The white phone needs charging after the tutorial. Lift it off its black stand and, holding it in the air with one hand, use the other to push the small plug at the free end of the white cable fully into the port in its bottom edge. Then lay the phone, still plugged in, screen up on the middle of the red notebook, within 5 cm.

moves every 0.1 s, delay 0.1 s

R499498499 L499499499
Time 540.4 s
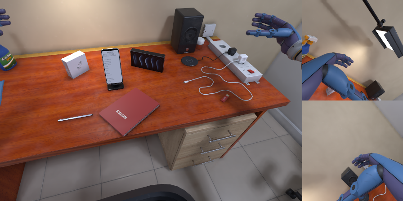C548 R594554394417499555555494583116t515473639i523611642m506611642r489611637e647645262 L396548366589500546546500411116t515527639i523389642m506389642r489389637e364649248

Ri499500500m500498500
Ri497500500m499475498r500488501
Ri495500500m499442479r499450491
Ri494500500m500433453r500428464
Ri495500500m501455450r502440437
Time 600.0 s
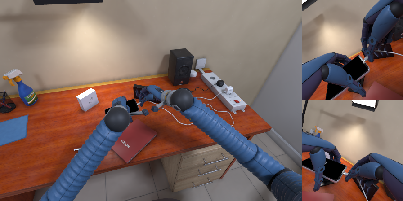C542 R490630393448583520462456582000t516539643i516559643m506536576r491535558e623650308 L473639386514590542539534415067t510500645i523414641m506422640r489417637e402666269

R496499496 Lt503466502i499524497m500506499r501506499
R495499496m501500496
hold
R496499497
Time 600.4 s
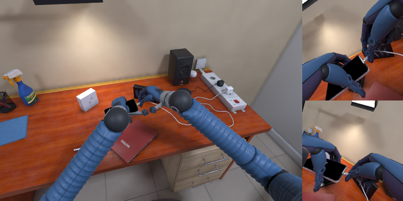C542 R489630392449583522464456583000t516539643i515559643m506536575r491536557e621652308 L473639386514589542539534415067t509500645i523414641m506422640r490416637e401666269

R497499497500500500500 Lt505466502m500507499r500506499
hold
R497500498
Lt506466502i498524497
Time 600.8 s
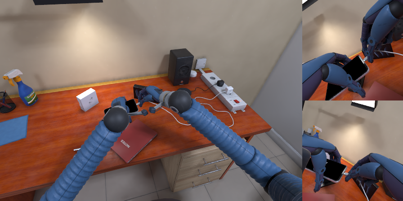C542 R489629392449583522465456583000t516539643i515559643m507536574r491536557e621652308 L473639386515589543539534415067t509500645i523414641m506422640r489416637e401666268

R497501497499499502500
R497501497499499503500t506539490m500500496
R496502496499499503500
R495501496499499503500
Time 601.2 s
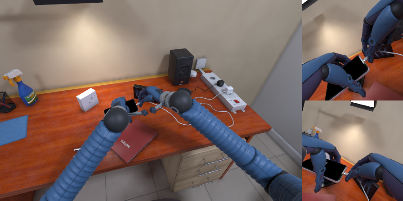C542 R489630392447582521465456583000t516539643i515559643m507536574r491536557e621652307 L473639386515589543539534415067t510500645i522414641m506422640r489417637e401666268

R494501496
R493501495
hold
hold
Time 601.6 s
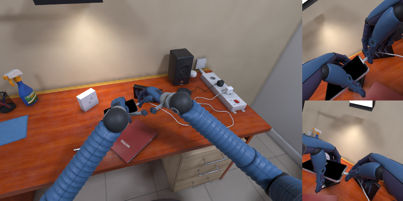C542 R488630391445581521466456583000t516539643i515560643m506536573r491536557e621653306 L472639386515589543540534415067t509500645i521414641m506422640r489417637e401666268

hold
R494500497
R493499497 Lt507466502
R492499496
hold
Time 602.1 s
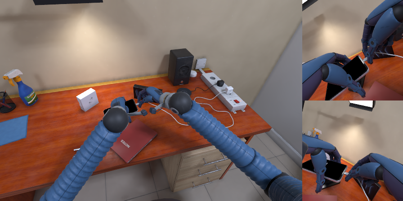C542 R488630392445581521466456583000t516539643i515560643m506536573r491536557e620653306 L472639386515589543540534415067t510500645i521414641m505422640r489417637e401666268

R492500495 Lt506468502i500525497
Rt507538490m500500496
R493501496
hold
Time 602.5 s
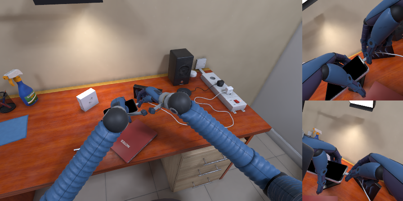C542 R487630391445581521467456583000t516539643i515560643m506536573r491536557e620653306 L472639386515589543540534415068t510500645i521413641m505422640r489417637e401666268

hold
R494500496i506459477m501500496
hold
hold
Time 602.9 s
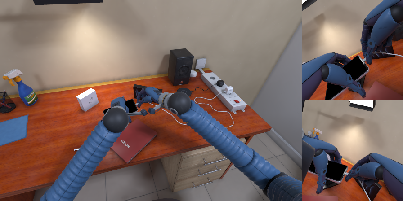C542 R487630391445581521467456583000t516539643i515560643m506536571r491536557e620653306 L472639386515589543540534415068t510500645i521413641m505422640r489417637e401666268

R497500497
R499500498
R501499499
R502499500e502499500
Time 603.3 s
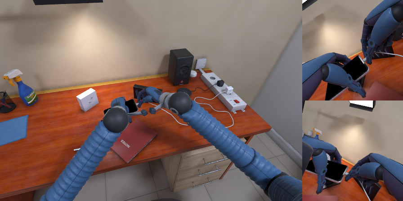C542 R488630391445581520466456583000t517539643i515559643m507536570r491536557e621653306 L473639386515589543540534415068t511500645i522414641m506422640r489417637e401666268

R503498501e503499500
R503498501m500501496e504498500 Lt502468502
R502498501e503497500
R501498500e501499500
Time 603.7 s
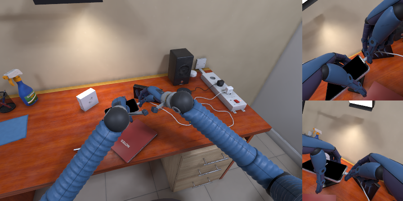C542 R490630392444581520466456583000t519539643i515559643m507536569r491536557e622652306 L473639386515589542539534415068t513500645i522413641m506422640r489417637e402666269

hold
hold
Lt500468502r500505500
Rt501520497i502478491
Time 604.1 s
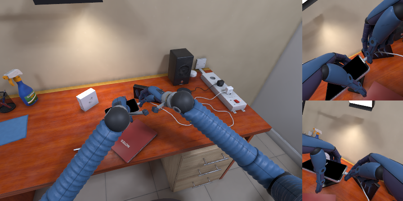C542 R490630392444581520466456583000t519539643i515559643m507537567r491536557e622652306 L473639386514590542539534414068t513500645i522413641m506422640r489417637e402666269

R499498499t499500500i500500501m500499500
Rt500499500i500501500m500500499
R499498499i501501500m500501500
Ri500500499m500501500 Lt500469502
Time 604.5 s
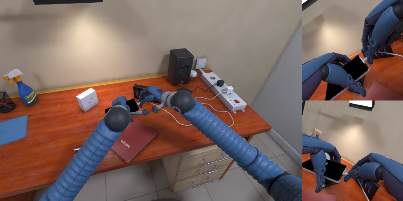C542 R490630392444581520466456583000t519536644i515561644m506536567r491536557e622652306 L473639386514590542539534414067t512499645i522413641m506422640r489417637e402666269

Rt500500501i500501499
Rt500496501i501504500r500500501
Rt498487501i501508499m500498506r500498506
Rt496482500i500506500m500500505r500498506
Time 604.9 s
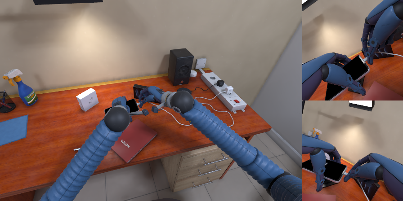C542 R490630392444581520466456583001t519534644i515564643m506536568r491536558e622652306 L473639386514590542539534415064t511497646i522414641m506422640r489417637e402666269

Rt496487500i500502500m500500506r500498507
Rt497493500i499500500m500501505r500498506
R502496498t498499500i500499500r500498506
R505492498i500499500r500498504
